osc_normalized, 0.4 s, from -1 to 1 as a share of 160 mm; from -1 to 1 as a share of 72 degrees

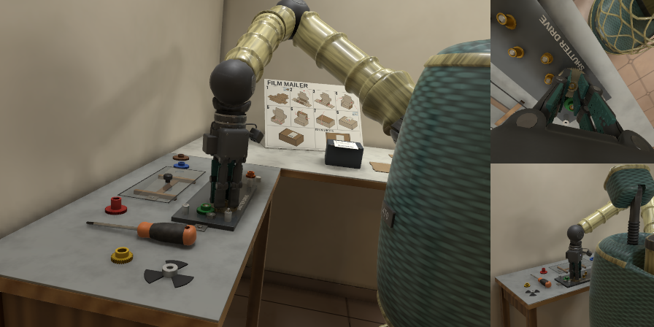R 492 -112 37, 0 -1 -100, -47 88 -1, 16. Base. Camera 405 589 293, 7 -97 -25, -99 -9 9

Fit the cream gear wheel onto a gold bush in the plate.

[0.000, -0.002, -0.003, 0.000, 0.000, 0.000, 0.45, 0.000, 0.000, 0.000]
